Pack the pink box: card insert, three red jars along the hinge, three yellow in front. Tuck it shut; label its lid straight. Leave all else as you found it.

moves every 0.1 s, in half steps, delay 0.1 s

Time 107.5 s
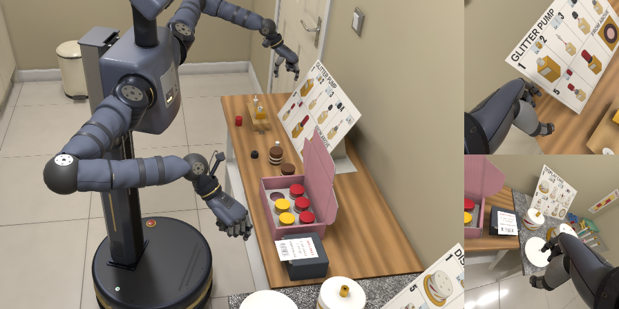C538 R512745475505600497588495452039t515510624i514583625m507544574r490540566l479539560e411688464 L572753710499600496403500523044t515494624i515413625m507457574r490460566l479461559e475688734

L585510569502488500500
L593516557502488500500
L599522547502490500500e590540463
L600532533502490498500e600538453
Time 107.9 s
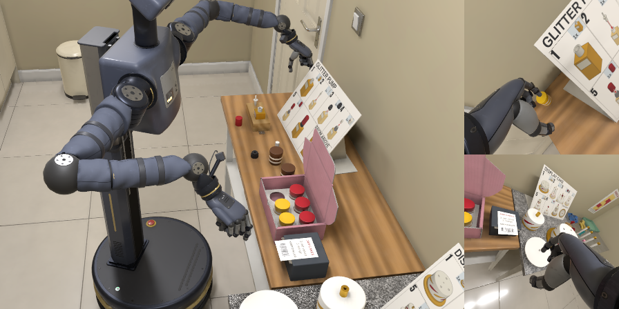C538 R512745475505600497588495452039t515510624i514583625m507544574r490540566l479539560e411688464 L588755723499600496401500516044t515494624i515413625m507457574r490460566l479461559e487694731

L599542519502492498500e605538439
L579552507502494500500
L553552498
L526540498
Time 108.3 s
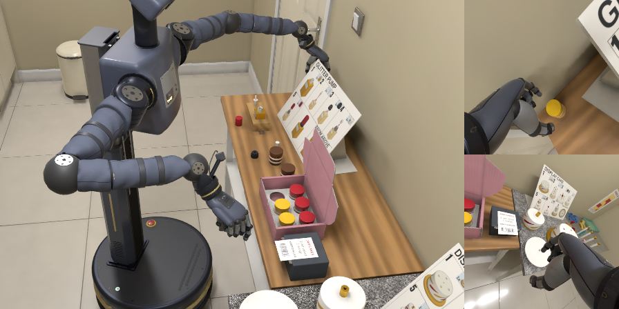C538 R512745475505600497588495452039t515510624i514583625m507544574r490540566l479539560e411688464 L607763728499600495401500511044t515494624i515413625m507457574r490460566l479461559e508702719

L510522498
hold
L500500500
hold
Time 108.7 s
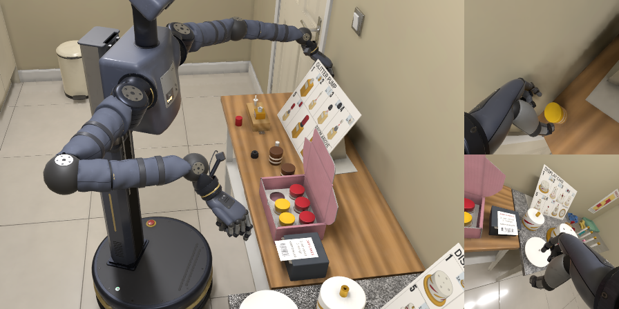C538 R512745475505600497588495452039t515510624i514583625m507544574r490540566l479539560e411688464 L611769728499600496401500510044t515494624i515413625m507457574r490460566l479461559e512706715

hold
hold
hold
L500522500
L500542500
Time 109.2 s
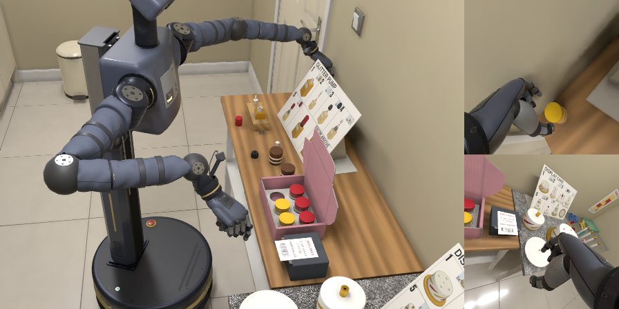C538 R512745475505600497588495452039t515510624i514583625m507544574r490540566l479539560e411688464 L611769728500600496401500510044t515494624i515413625m507457574r490460566l479461559e512706715

L500548500
L500542500
L500536500
L500530500
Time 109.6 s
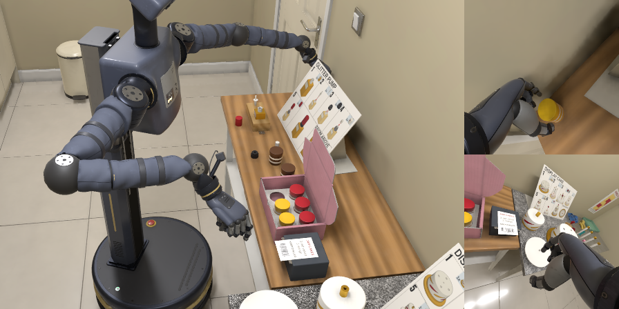C538 R512745475505600497588495452039t515510624i514583625m507544574r490540566l479539560e411688464 L611779728499600496401500510044t515494624i515413625m507457574r490460566l479461559e514710712

L500516500
L500506500
hold
Lt500496500i500504500
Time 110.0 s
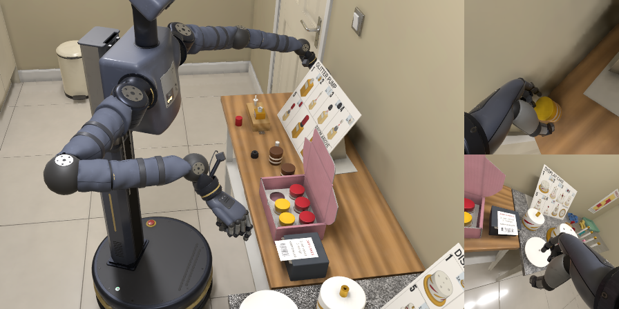C538 R512745475505600497588495452039t515510624i514583625m507544574r490540566l479539560e411688464 L611782728500600496401500510044t515494624i515413625m507457574r490460566l479461559e516712710

Lt500488500i500512500
Lt500488500
Lt500489500i500512500
Lt500498500i501505500
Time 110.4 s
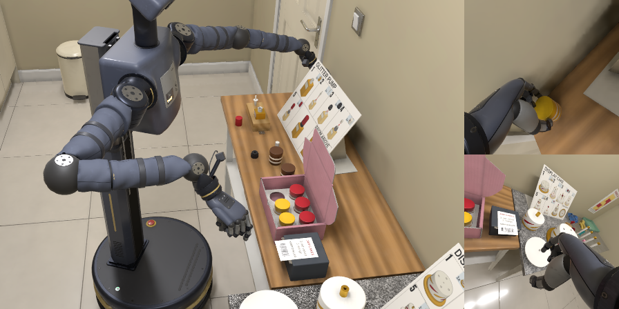C538 R512745475505600497588495452039t515510624i514583625m507544574r490540566l479539560e411688464 L611782728500600496401500510031t515485625i514422626m507457574r490460566l479461559e516712710

Lt501486498i502517497m500500498r500500498l500499498
Lt502474494i504527493m500500497r500500497
Lt503470492i504530491m500500497r500500497l501500497
Lt503467491i504532490m500500497r500500497l501499498
Lm500500497r500500497l501499498
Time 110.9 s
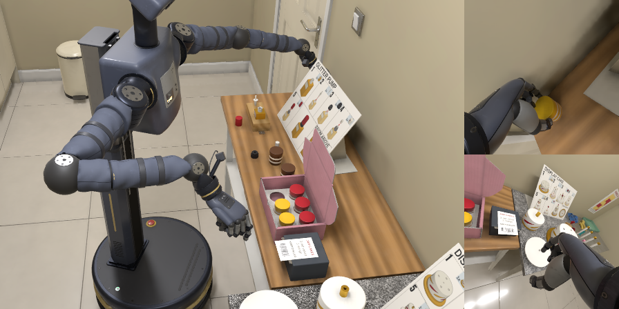C538 R512745475505600497588495452039t515510624i514583625m507544574r490540566l479539560e411688464 L611782728500600496401500510029t515484624i516424625m507457571r490460563l479461556e516712710

Lm500500497r500500497l500500498
Lm500500497r500500497l500500498
hold
Lm500500497r500499497l500499498
hold
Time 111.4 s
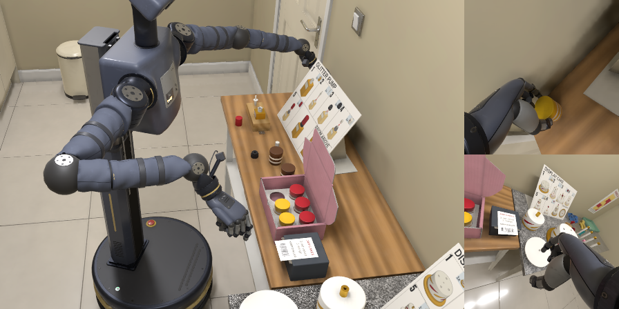C538 R512745475505600497588495452039t515510624i514583625m507544574r490540566l479539560e411688464 L611782728500600496401500510029t515484624i516424625m507457567r490460559l479460553e516712710

hold
L502498498m500499498r499499499l500499499
hold
hold
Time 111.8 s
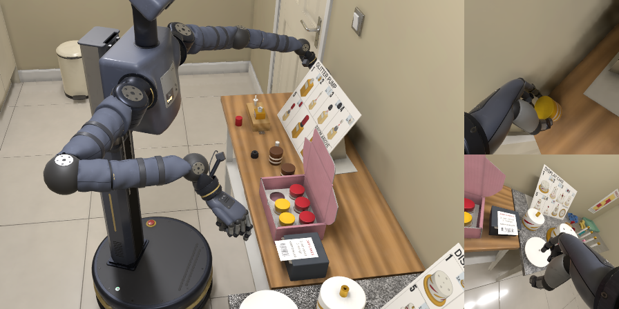C538 R512745475505600497588495452039t515510624i514583625m507544574r490540566l479539560e411688464 L611782728500600496401500510029t515484624i516424625m507456563r490458556l478458551e516712710

hold
L498480500
L497462503
L486458509
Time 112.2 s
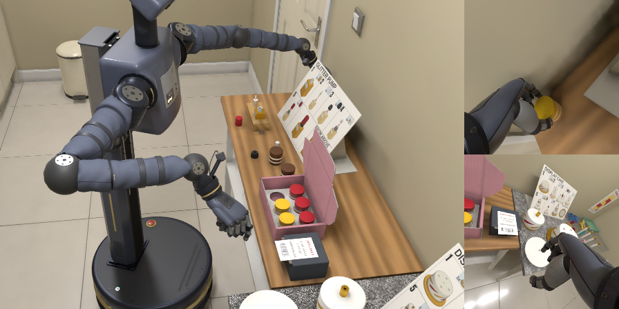C538 R512745475504600497588495452039t515510624i514583625m507544574r490540566l479539560e411688464 L611779728500600496401500510029t515484624i516424625m507456563r490458556l478458551e515712710

L471464515
L441474520t503468491m500499500r500499499
L416480519
L398482504
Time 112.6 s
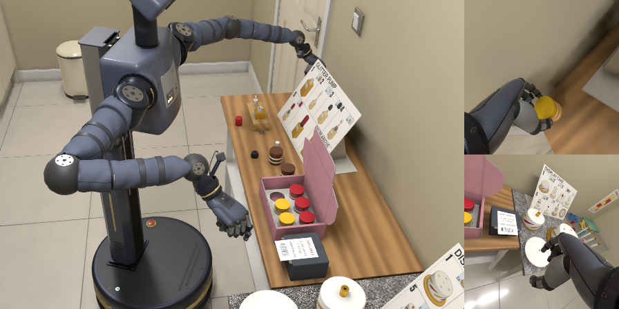C538 R512745475504600497588495452039t515510624i514583625m507544574r490540566l479539560e411688464 L602773731500600497401500510029t515484624i516424625m507455563r490458556l478458551e506706720

L396478483
L401478459498502500500
L411476440498504500500
L422478425498506502500
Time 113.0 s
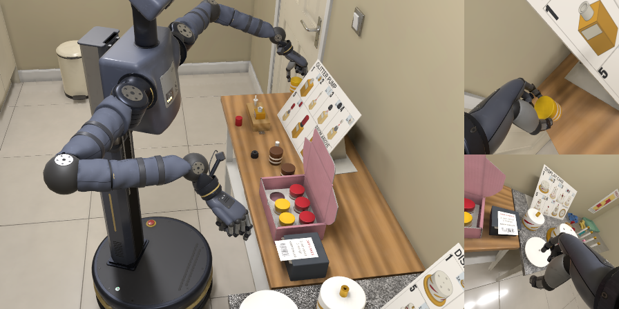C538 R512745475505600497588495452039t515510624i514583625m507544574r490540566l479539560e411688464 L581768726500600497401501511029t516484624i516424625m507455563r490457556l478458551e485695732

L432476417498506502500
L441478411498508500500
L448476405500510500500
L455478401500510500500e480494504
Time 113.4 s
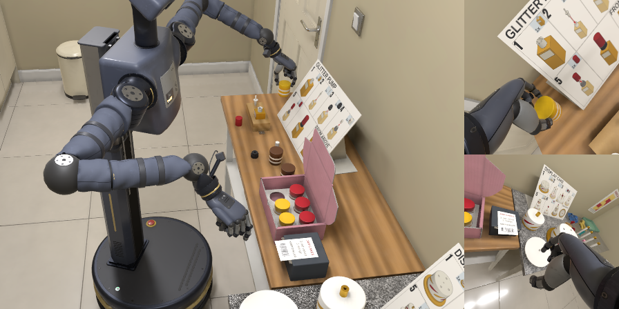C538 R512745475505600497588495452039t515510624i514583625m507544574r490540566l479539560e411688464 L567763708500600496401501516030t516484624i516424625m507455563r490457556l478458551e473686734

L461478398498510500500
L466478397498510500500
L468482396500510502500
L472482396500510502500
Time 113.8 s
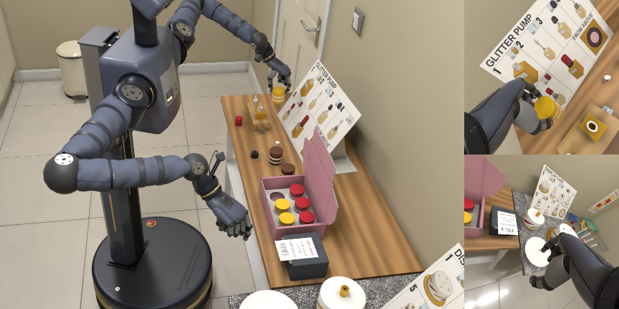C538 R512745475505600497588495452039t515510624i514583625m507544574r490540566l479539560e411688464 L559759686500600497403501523030t516484624i516424625m507455563r490457556l478458551e471685735

L476482395498512500500
L478484394498512500500
L480484394500512500500
L482484393500512500500
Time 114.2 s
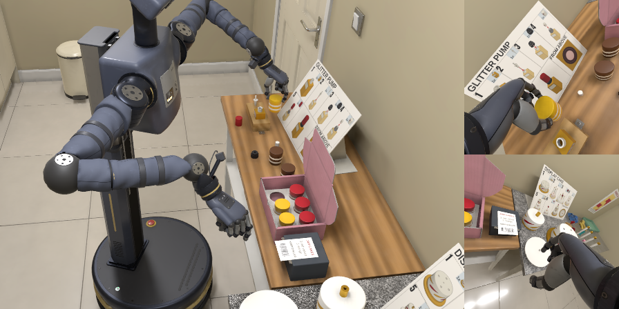C538 R512745475505600497588495452039t515510624i514583625m507544574r490540566l479539560e411688464 L555755663499600496405500531030t516484624i516424625m507455563r490457556l478458551e479689733

L486486392500512500500
L487488390498512500500
L489488390498512500500
L490488392500512500500e591542439
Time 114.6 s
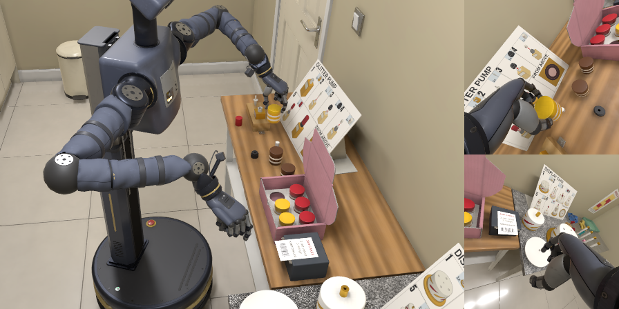C538 R512745475505600497588495452039t515510624i514583625m507544574r490540566l479539560e411688464 L552753640499600496408501539030t516484624i516424625m507455563r490457556l478458551e495699727

L492490391500512500500
L494494391500512500500t504468491
L494496391500510500500
L496498390500510500500
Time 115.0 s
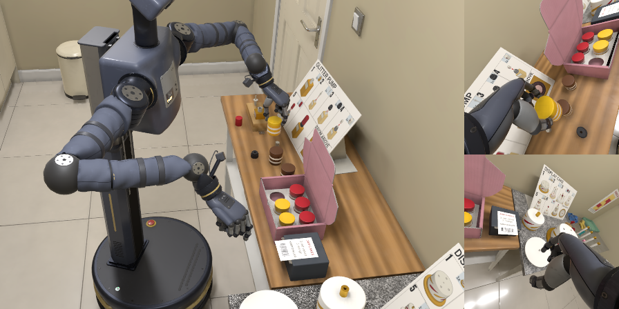C538 R512745475505600497588495452039t515510624i514583625m507544574r490540566l479539560e411688464 L551751614498600496412500547030t517484624i516424625m507455563r490457556l478458551e518710708

L496498390500510500500e567522399
L496502392500510500500e557516399
L498504392500510498500e547518397
L500512391500510498500e538518397
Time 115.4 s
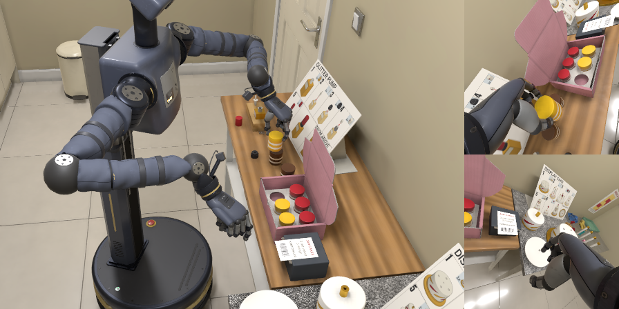C538 R512745475505600497588495452039t515510624i514583625m507544574r490540566l479539560e411688464 L550751593498600497415500553029t517484624i516424625m507455563r490457556l478458551e529714692

L502516393500510500500e530514399
L503524395498510500500e519518403
L504534399498508498500e510520408
L504550409500508498500
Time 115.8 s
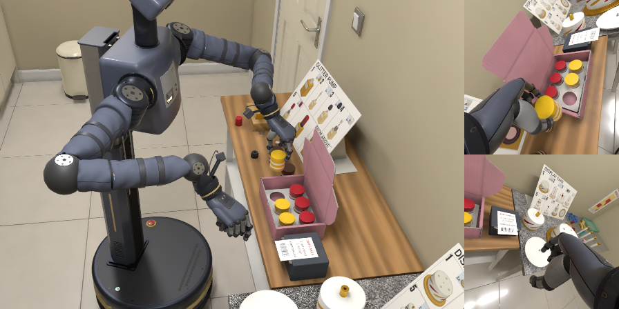C538 R512745475505600497588495452039t515510624i514583625m507544574r490540566l479539560e411688464 L551755570498600497419500559029t517484624i516424625m507455563r490457556l478458551e536717670

L504562425500506500500
L502564452498504500500
L501556477498504498500t501468491
L501534496
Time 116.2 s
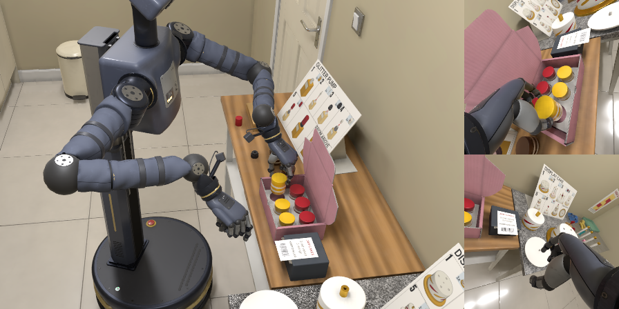C538 R512745474505600497588495452039t515510624i514583625m507544574r490540566l479539560e411688464 L552768556498600497422500562029t517484624i516424625m507455563r490457556l478458551e535723655

L500512500
hold
L500500500
hold
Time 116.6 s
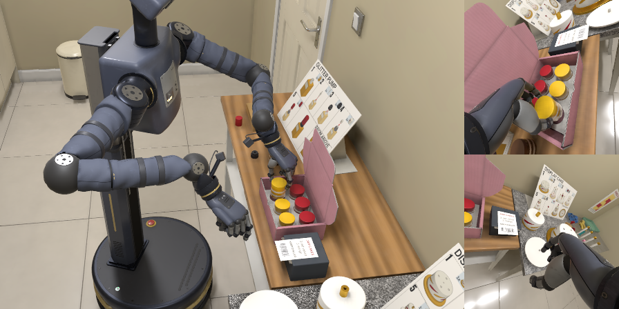C538 R512745475505600497588495452039t515510624i514583625m507544574r490540566l479539560e411688464 L552771556498600497422501563029t517484624i516424625m507455563r490457556l478458551e534725654

hold
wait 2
L501504506
L502510510
L500512508
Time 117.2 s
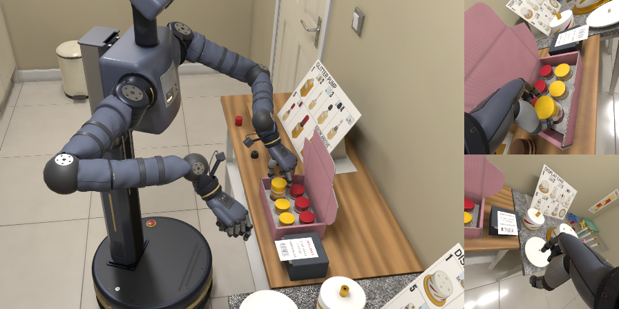C538 R512745475505600497588495452039t515510624i514583625m507544574r490540566l479539560e411688464 L552771556498600497422501563029t517484624i516424625m507455563r490457556l478458551e534726655

L499512504
L500518500
L500526500
L500532500
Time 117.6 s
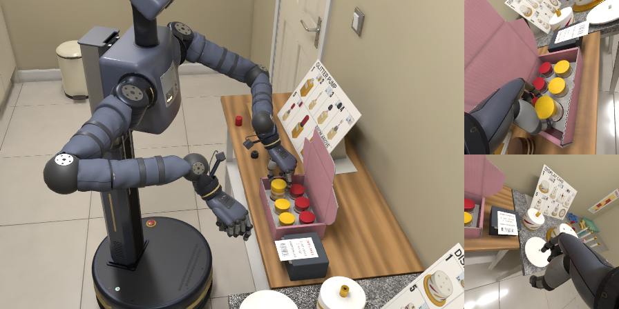C538 R512745475505600497588495452039t515510624i514583625m507544574r490540566l479539560e411688464 L552774557498600497422501563029t517484624i516424625m507455563r490457556l478458551e533727656

L500532500t500468491e496508499
L498520500
hold
hold
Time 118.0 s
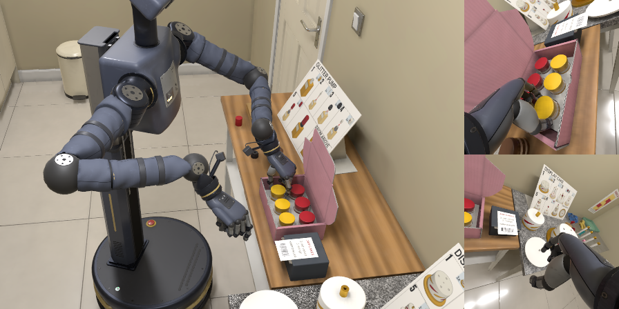C538 R512745475505600497588495452039t515510624i514583625m507544574r490540566l479539560e411688464 L552781557498600497422501563029t515484624i516424625m507455563r490457556l478458551e532729656

hold
Ri501501500 L500500502
Rt515508501i501510499m499500505r500500501
Rt543530494i503528495m498510532r499500517l500500504
Rt553553477i507543485m497553551r496527548l496508530 L500498500
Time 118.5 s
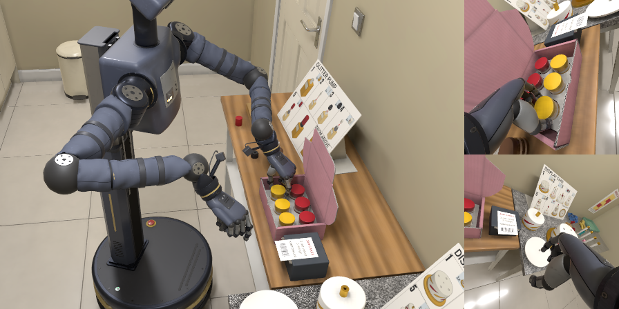C538 R512745475505600497588495452039t519512625i515586625m506543575r490540566l479539560e411688464 L552781557498600497422501563029t515484624i516424625m507455563r490457556l478458551e532729656

Rt536568460i508543477m498597528r493579546l487543544 Lt503468491
Rt500566455i508529480m500596492r494597514l479576523
Ri505514488r496573482l485572494
Rt487518488i503505495m501511492r500521488l493531489
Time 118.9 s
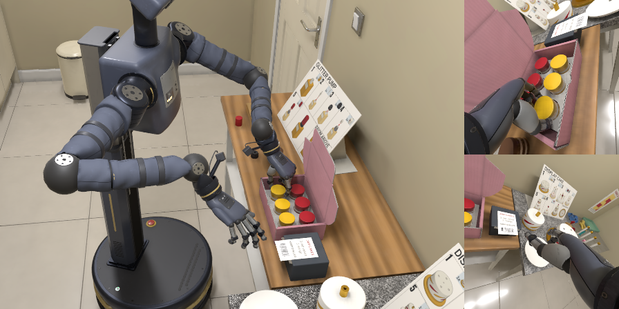C538 R512745475505600497588495452037t574584587i524637604m504635618r484612619l463581606e411688464 L552781557498600497422501563029t515484624i516424625m507455563r490457556l478458551e532729656

Rt492503501i502498502m500492506r500503498l498508493
Rt494493510i502489510m500444521r501477514l500493505
Rt489486516i502476518m501403494r505425508l509458512
Rt482480515i502479515m501408453r507404468l518426489
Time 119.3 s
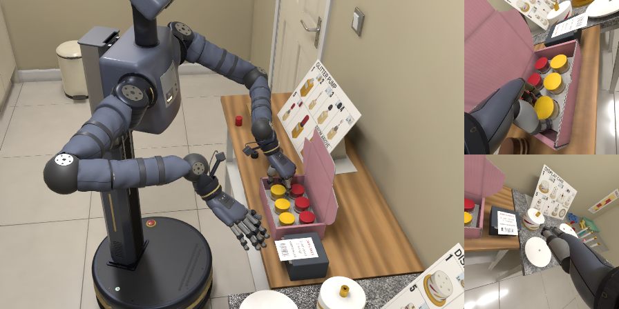C538 R512745475505600497588495452019t557600579i527637604m504630619r483631610l458614593e411688464 L552780557498600497422501563029t515484624i516424625m507455563r490457556l478458551e532729656

Rt479484509i501481511m499452440r505432443l517435458
Rt485493503l515470455 Lt504468491
Rt494497500l504497475
Rt499497501m500500496r500500493l500501491
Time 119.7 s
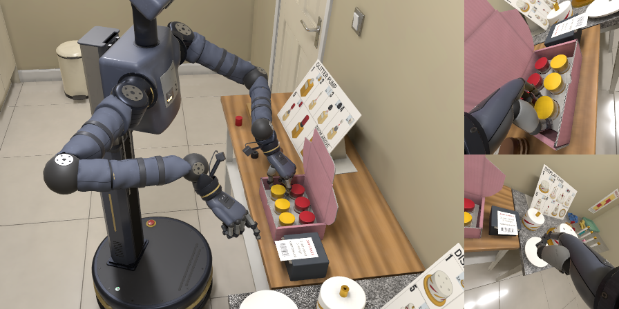C538 R512745475505600497588495452000t534581594i529612621m505540568r490536567l478537564e411688464 L552780557498600497422501563029t515484624i516424625m507455563r490457556l478458551e532729656

Rr500501495 L500500500t502475495i502525494
Lt500492499i500509499
Rr500501498 Lt499501500i500499500
Lt499502500i501498500
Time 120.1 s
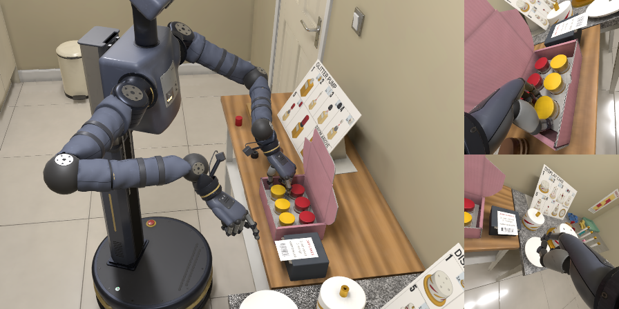C538 R512745475505600497588495452000t533578595i529610621m505540564r490537560l478538555e411688464 L552781557498600497422501563030t516484624i515424625m507455563r490457556l478458551e532729656

Lt500502500i501497500
Lt500503500i501496500
Lt500505500i500494500m500501505r500500503l501502502
Lt500503500i500497500m500500506r500501503l500501503
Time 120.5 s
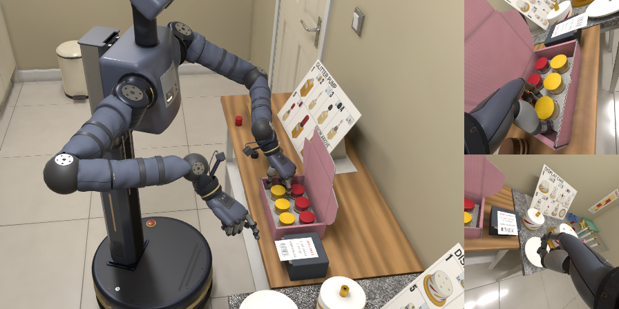C538 R512745475505600497588495452000t533578595i529610621m505540564r490537559l478538555e411688464 L552781557498600497422501563035t516487625i516420626m507455563r490457556l478458551e532729656

Li499499500m500500506r500502507l501502506
Lm500500505r500501503
R501500504500498500500 L500496500m500501505r500500502l500500503
R513506522500494500500 L500476500t499499500r500500502l500500502
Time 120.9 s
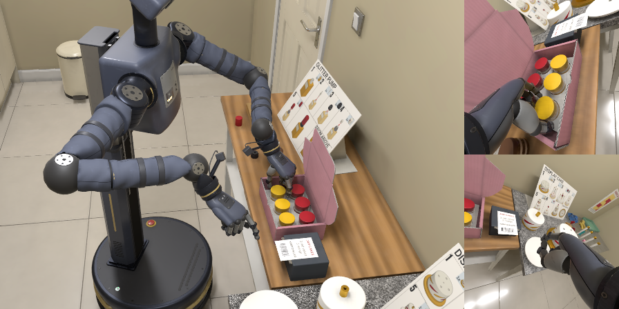C538 R512745475505600497588495452000t533578595i529610621m505540564r490537559l478538555e411688464 L552780557498600497422501563040t516491624i515417626m507455570r490459562l479461557e532729656

R530514540502488498500 L498454502500498500500
R542522560501478496500 L497442513496496493500r500500502
R549528573499470496500 L494440526492492483500r500500502l500500501
R546530578499464496500 L492452545486490476500
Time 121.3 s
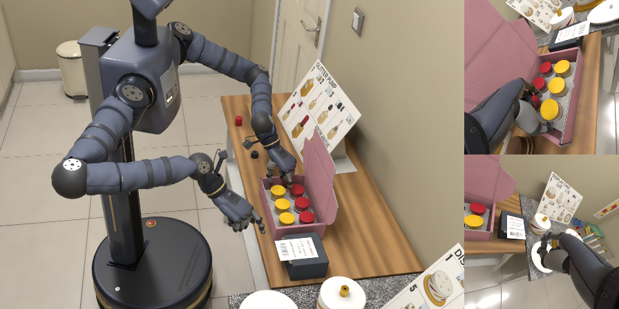C538 R517748482506600498592494461000t533578595i529610621m505540564r490537559l478538555e417691463 L552772558501600496421503562039t515490625i515417626m507456574r490459564l478461559e534727657

R541530575501462494500 L493464561486488472500e492502565
R538530569501464494500 L498476566485486471500r500501501
R535532566501464494500 L506484564483486471500l501500500
R535534564501462494500 L512492561483486471500
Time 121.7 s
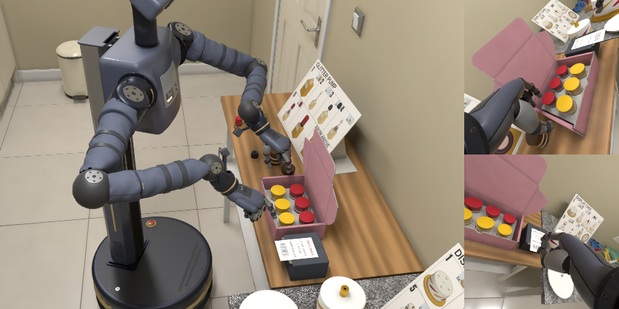C538 R527754498510600500599490486000t533578595i529610621m505540564r490537559l478538555e428698461 L552764569521597487419525553039t515490624i515417626m507456574r490459565l478461559e532727670

R533536564499462494500 L514492560485486471500
R531538567499464494500 L518492560485488469500e470512560
R530540569501464494500 L522494561485488469500e468508558
R529546573501464494500 L528494561483486471500e466508557
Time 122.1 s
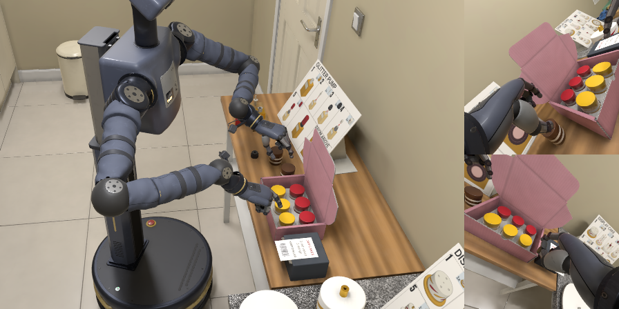C538 R534762513513599503598486514000t533578595i529610621m505540564r490537559l478538555e438704462 L555761582543588479423548541038t515490624i515417626m507456574r490460566l479461559e525731683

R529548573501466496500 L530494561483486471500e465506553
R522544563501474496500 L533494556488490476500
R514534546501482496500 L531496544492492481500
R506520525 L518496527495494489500
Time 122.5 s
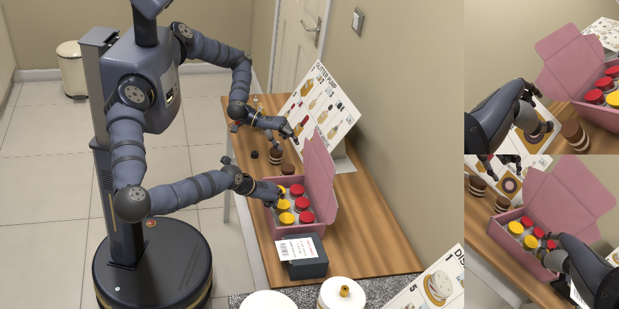C538 R540772528515599507592483537000t533578595i529610621m505540564r490537559l478538555e449712465 L562759595562574475431567528038t515490624i515417626m507456574r490460566l479461559e518731695

R502508508500498500500 L506498509
hold
hold
hold
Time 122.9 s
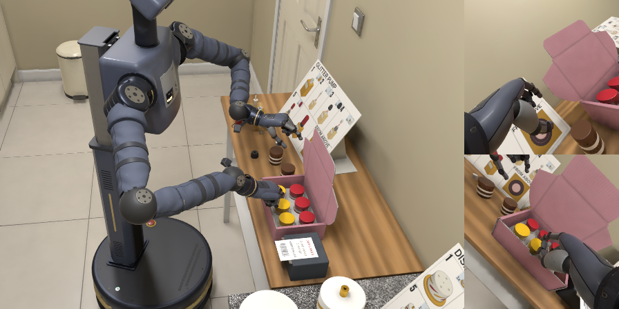C538 R540775531516598508590483540000t533578595i529610621m505540564r490537559l478538555e451714467 L565758598566571475434571525038t515490624i515417626m507456574r490460566l479461559e516731697

hold
Lt505498500i500496500m500500502
Lt530482499i502482497m499501515r500500505l500500501
Lt551458486i506462488m497472545r498490535l499500516
Lt548438468i508452477m497419543r494448553l492480540
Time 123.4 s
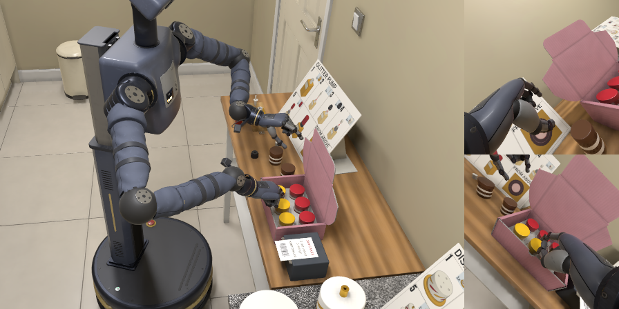C538 R540775531516598507590483540000t533578595i529610621m505540564r490537559l478538555e451714467 L565758598566571475434571525037t525485625i515410625m506457579r490460567l479461560e516731697

Lt518431456i509461476m499399512r493405529l483437537
Lt488444461i507479483m501426485r495414499l480423510
Lt482469479i504492492r499453482
Lt488489494i501499499m500494495r500488491l497480488
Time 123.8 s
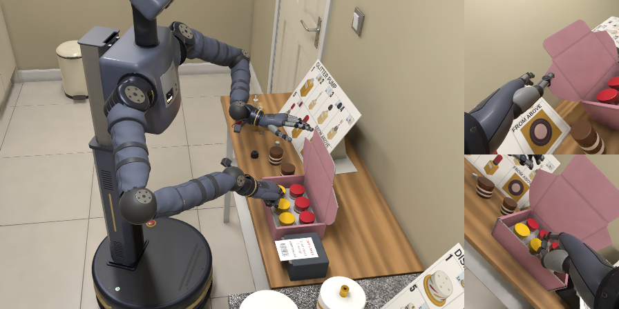C538 R540775531516598507590483540000t533578595i529610621m505540564r490537559l478538555e451714467 L565758598566571475434571525034t569408581i525359600m504359613r483374613l462404603e516731697

Lt496503507i501506506m500523514r501507505
Lt494512514i502519517m500580512r503553517l503523512
Lt486518517i502524518m501602472r506593490l513564505
Lt476519513i501525516m501574444r506584449l518575473
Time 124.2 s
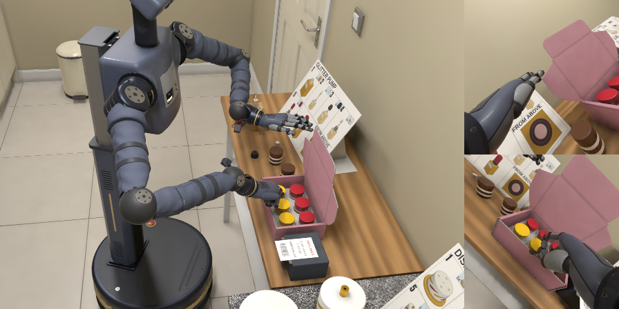C538 R540775531516598507590483540000t533578595i529610621m505540564r490537559l478538555e451714467 L565758598566571475434571525011t557402582i528365606m504387625r484381616l460389596e516731697

Lt478511506i500515508m501526451r503541440l513550455
Lt485505501m500503480l507515464
Lt494508496i500502501m500500493l502500483
Lm500499495
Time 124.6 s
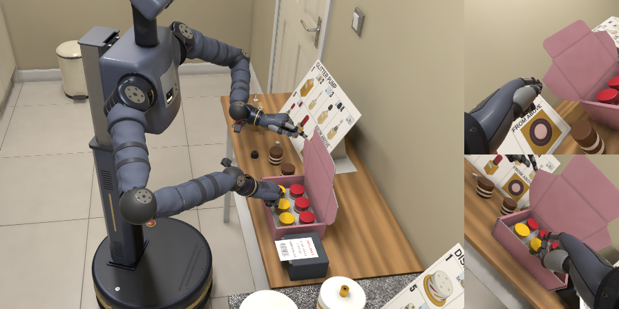C538 R540775531516598507590483540000t533578595i529610621m505540564r490537559l478538555e451714467 L565758598566571475434571525000t531414597i529389621m505461569r490463561l478464562e516731697

R500508500 L507508496t500503499l501499496
R500524500 L520522489t500502500
R500536500 L529532483
R502540500 L531534481
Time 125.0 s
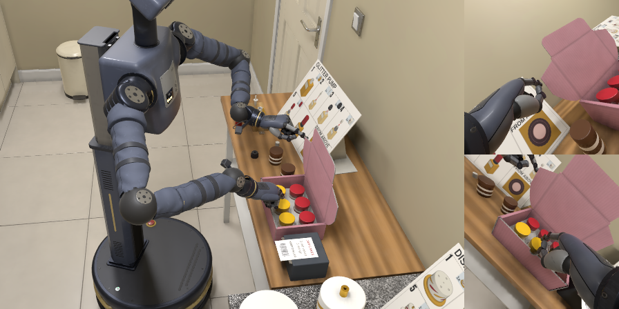C538 R540777531516598507590483540000t533578595i529610621m505540564r490537559l478538555e451715467 L567760597566571475434571525000t533421594i529390621m505460564r490462559l478463555e517732696

R502530500 L511526483
R500514502 L476512485498500500500e501512485
Ri499498501 L455504481e498516484
Ri499497501 L450502470e500522473
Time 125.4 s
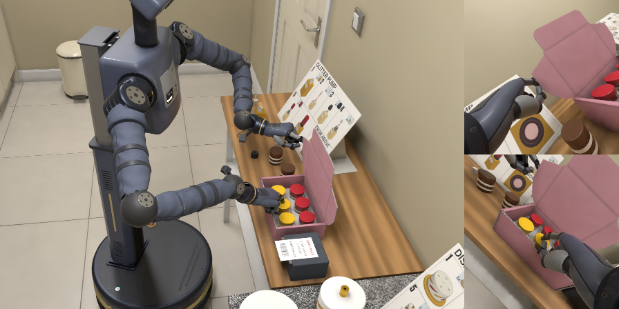C538 R541782531517598508590481540000t533578595i529612620m505540564r490537559l478538555e451718468 L568766594566571475434571525000t533422594i528390621m505460564r490462559l478463554e517735692

Ri500496501 L456502459
L463500447i503500500
Ri501496502 L474498440
L488498437i503500499
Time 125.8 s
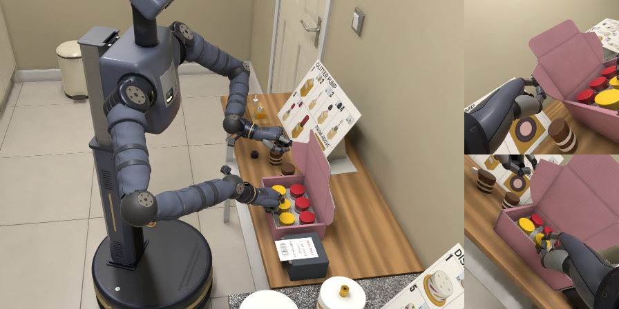C538 R541782531517598508590481540000t533578595i528612620m505540564r490537559l478538555e451718468 L559766586566570474434571524000t533422594i527391622m505460564r490462559l478463554e517741685

Ri500495502 L505498439i503500499e515510441
Ri500494502 L522498444e519500447
L538496452i505498500e519494457
L549498464e518490469
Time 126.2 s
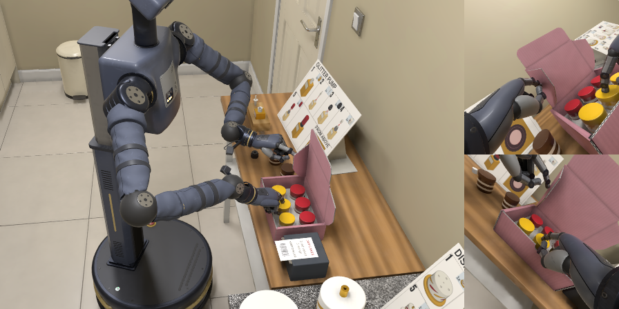C538 R541782531517598508590481540000t533578595i529611621m505540564r490537559l478538555e451718468 L559765574566570475434571524000t533422594i528392621m505460564r490462559l478463554e520744673

R498508498i500494502 L556500477e516486482
L555504488e512486489
Ri500493503 L542504495i500498499
L520502499
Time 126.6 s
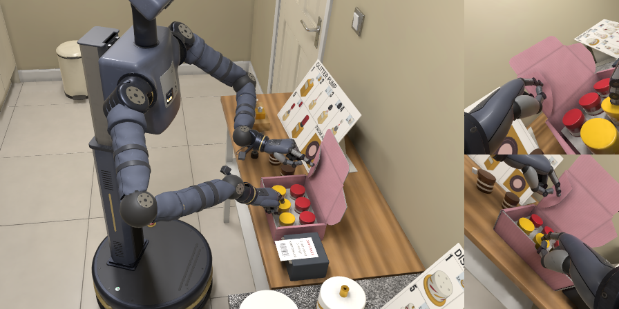C538 R541782531517598508590481540000t533578595i529611620m505540564r490537559l478538555e451718468 L570765569566570475434571524000t533422594i531391622m505460564r490462559l478463554e523741668

Ri500493503 L492500502
L464498504i499498499
Ri500492503 L440494514i498498499
L424490527e486512522
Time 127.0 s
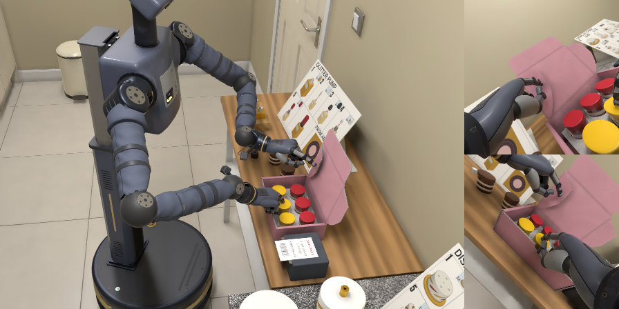C538 R541782531518598509590481540000t533578595i529611621m505540564r490537559l478538555e451718468 L569765569566570474434571525000t533422594i531389621m505460564r490462559l478463554e522742669

L424486538i498500500e486508530
Ri499493502 L434484542e485506534
L454486533i500501501e488502527
Ri499492502 L477492517
